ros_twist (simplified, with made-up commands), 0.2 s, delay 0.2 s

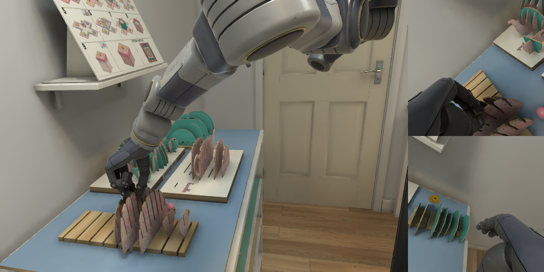R 540 -269 316, 0 0 -100, 100 0 0, 96, tips 15 -12 123, 21 106 124, 4 106 125, -13 107 122, -28 104 102. L 419 394 116, -5 -2 -100, -97 -25 5, 0, tips 15 -41 124, 21 -55 124, 4 -54 122, -10 -40 66, -21 -39 60. Base. Camera -56 787 436, 55 -77 -32, -82 -57 -6

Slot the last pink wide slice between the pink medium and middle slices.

right_twist: {linear: {x: 0.000, y: 0.000, z: 0.000}, angular: {x: 0.00, y: 0.00, z: 0.00}}
right_gripper: {position: 0.096}
right_thumb: {thumb_x: 0.000, thumb_y: 0.000, thumb_z: 0.000}
right_index: {index_x: 0.000, index_y: 0.000, index_z: 0.000}
right_middle: {middle_x: 0.000, middle_y: 0.000, middle_z: 0.000}
right_ring: {ring_x: 0.000, ring_y: 0.000, ring_z: 0.000}
right_little: {little_x: 0.000, little_y: 0.000, little_z: 0.000}
left_twist: {linear: {x: 0.001, y: -0.003, z: 0.188}, angular: {x: 0.00, y: 0.00, z: 0.00}}
left_gripper: {position: 0.000}
left_thumb: {thumb_x: 0.000, thumb_y: 0.000, thumb_z: 0.000}
left_index: {index_x: 0.000, index_y: 0.000, index_z: 0.000}
left_middle: {middle_x: 0.000, middle_y: 0.000, middle_z: 0.000}
left_ring: {ring_x: 0.000, ring_y: 0.000, ring_z: 0.000}
left_little: {little_x: 0.000, little_y: 0.000, little_z: 0.000}
cmd_vel: {linear: {x: 0.000, y: 0.000}, angular: {z: 0.00}}
